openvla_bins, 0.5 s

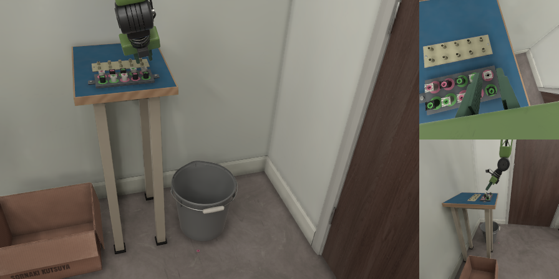R -213 -259 1283, -5 30 95, 95 -27 14, 30. Camera 1401, 4 -81 -58

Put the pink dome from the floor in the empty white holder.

136 129 112 69 150 96 73
